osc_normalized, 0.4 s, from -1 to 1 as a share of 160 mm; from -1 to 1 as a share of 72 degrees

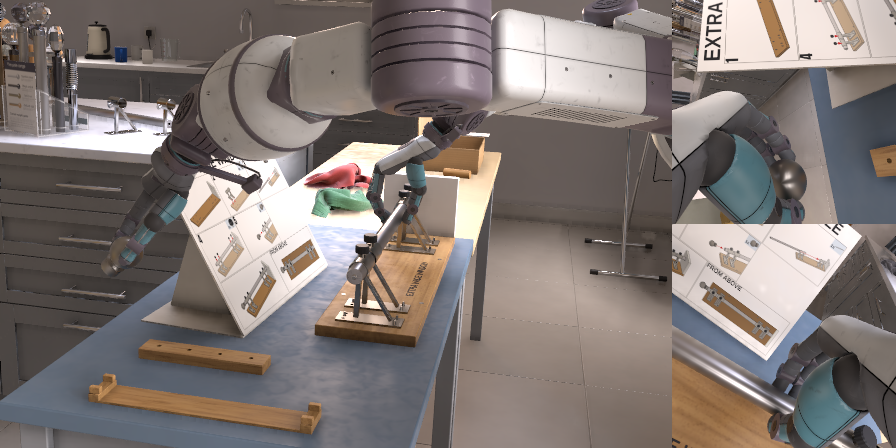R 683 -205 112, 0 0 -100, 98 21 0, 22, tips 21 36 153, 33 79 154, 9 79 154. L 884 398 160, 38 45 -81, -66 75 10, 41, tips 22 -25 153, 35 -87 155, 9 -86 154. Base. Camera 93 1379 533, 40 -88 -26, -91 -42 3

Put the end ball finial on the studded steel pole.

[0.007, -0.031, -0.005, 0.000, 0.000, 0.000, 0.87, -0.006, 0.002, -0.002, 0.000, 0.000, 0.000, 0.000, 0.000, 0.000, -0.112, -0.105, 0.024, -0.208, -0.083, 0.052, 0.56, 0.000, 0.000, 0.000, 0.000, 0.000, 0.000, 0.000, 0.000, 0.000, 0.000, 0.000, 0.000]
